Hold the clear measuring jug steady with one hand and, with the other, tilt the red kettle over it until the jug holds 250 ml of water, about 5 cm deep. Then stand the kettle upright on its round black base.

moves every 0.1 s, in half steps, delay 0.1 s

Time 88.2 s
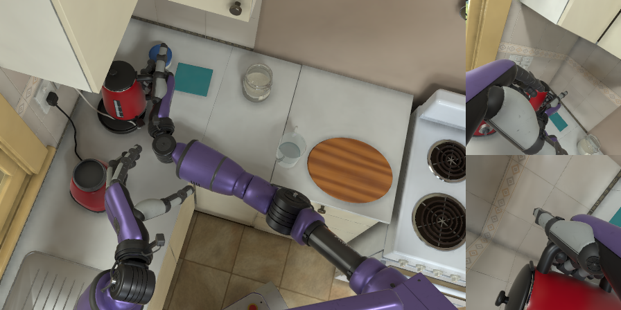C570 R429906476422494562561516578000t614668639i539573618m508577611r479578602l448586607e565892341 L466841357551547572582500442158t526510718i537326720m507326719r478325713l451326684e405904236

hold
hold
R502490492497500502500e453460488
R498490487e450458488
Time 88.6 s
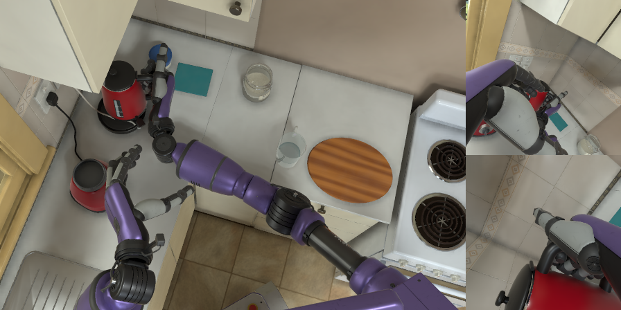C570 R428907476422493562561516578000t614668639i539573618m508577611r479578602l448586607e565892341 L466841357551547572582500442158t526510718i537326720m507326719r478325713l451326684e405904236

R495492482e448458485
R493492478496500501500e446460481
R491494477e444460478
R494494477496500501500e444460478
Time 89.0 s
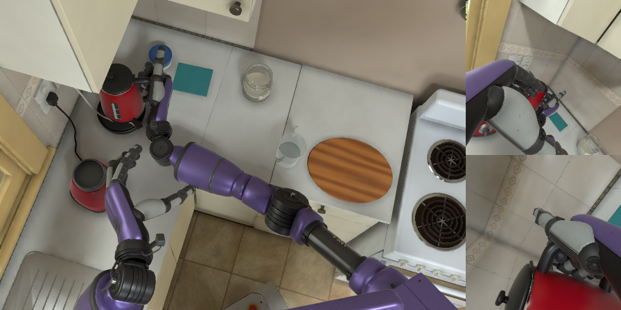C570 R426907473422492562561514578000t614668639i539573618m508577611r479578602l448586607e563890340 L466841357551547572582500443158t526510718i537326720m507326719r478325713l451326684e405904236

R496492481496500501500e445460480 Le500510500
R499492484e446462479
R502490489494500499500e452466482
R504488492e455468485
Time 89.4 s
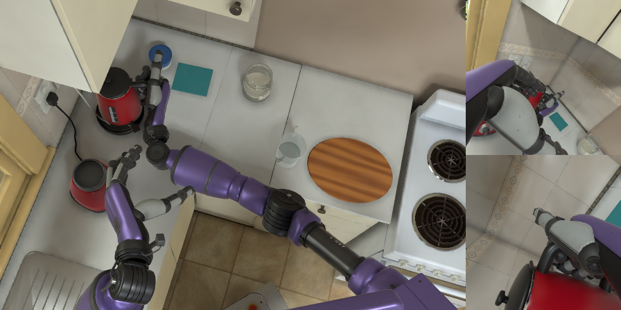C570 R424908471422491562561513578000t614668639i539573618m508577611r479578602l448586607e561889339 L466841357551547572582500443158t526510718i537326720m507326719r478325713l451326684e406904236

Re458472485
Re460472484
Re457468483
Re457468483
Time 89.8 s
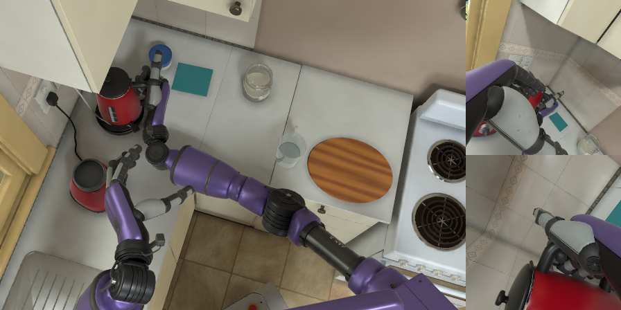C570 R424908471422491562561513578000t614668639i539573618m508577611r479578602l448586607e560889339 L466841357551547572582500442158t526510718i537326720m507326719r478325713l451326684e406904236

Re457470483
R504488495494496499500e463470489
R501488494496494501500e468470495
R499488496496490501500e474472501
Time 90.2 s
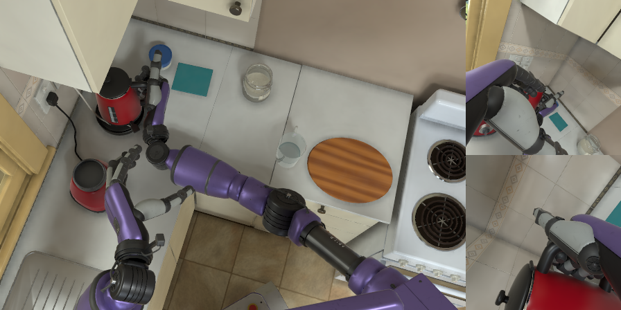C570 R424908471421491561560513579000t614668639i539573618m508577611r479578602l448586607e561888340 L466841357551547572582500443158t526510718i537326720m507326719r478325713l451326684e406904236

R497490495494488499500e481476504
R495490496494486499500e482476505
R495492496494484499500e483480504
R494492495494484499500e484482501
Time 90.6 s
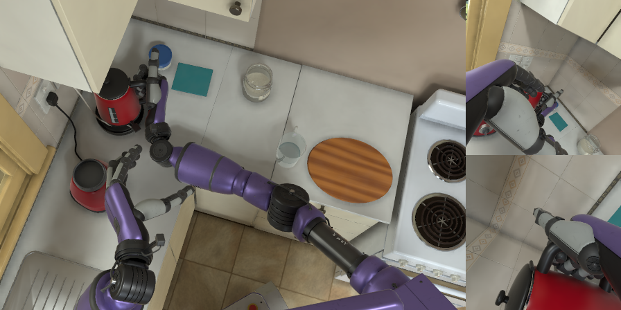C570 R421908471416490554553513584000t614668639i539573618m508577611r479578602l448586607e565888344 L466841357551547572582500443158t526510718i537326720m507326719r478325713l451326684e406904236

R495492493496486498500e481482501
R500492493495490496500e477482499
R501492494493492497500e474482494
Re469480490
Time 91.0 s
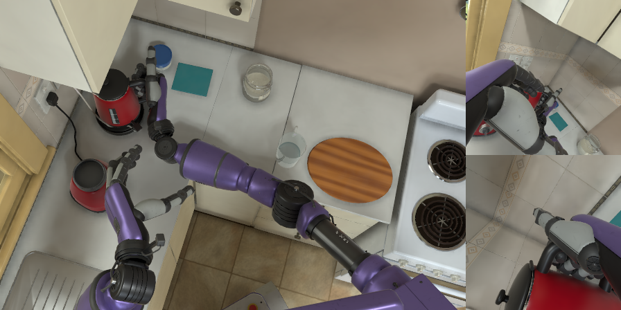C570 R419908470413491548547512588000t614668639i539573618m508577611r479578602l448586607e568888346 L466841357551547572582500443158t526510718i537326720m507326719r478325713l451326684e406904237

hold
hold
hold
hold
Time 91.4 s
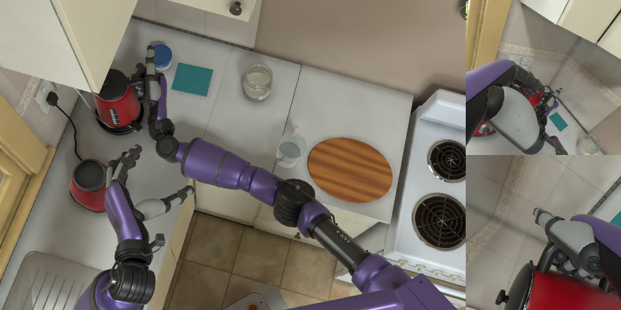C570 R419908470412491547546513588000t614668639i539573618m508577611r479578602l448586607e569888347 L466841357551547572582500442158t526510718i537326720m507326719r478325713l451326684e406904237

hold
R504492492496498498500
R504496492
R504500492
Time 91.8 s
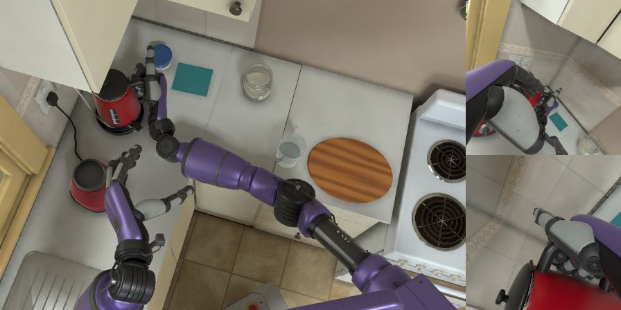C570 R419908470412491547545512588000t614668639i539573618m508577611r479578602l448586607e569888347 L466841357551547572582500442158t526510718i537326720m507326719r478325713l451326684e406904237

R504504492i500500497
R503504491496498498500
R504502492
R507502493496498498500
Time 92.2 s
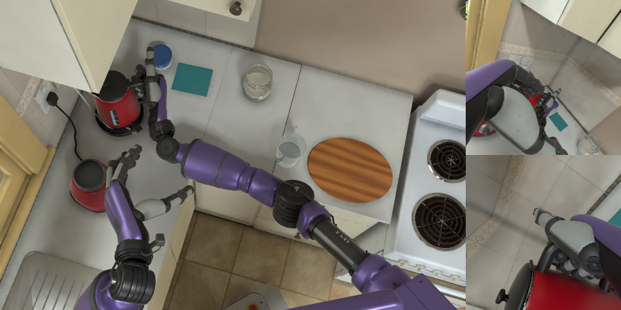C570 R419910470412491546545512588000t614668639i538573618m508577611r479578602l448586607e568888346 L466841357551547572582500442158t526510718i537326720m507326719r478325713l451326684e406904237

R506502491
R506500491499498498500
hold
R506498491
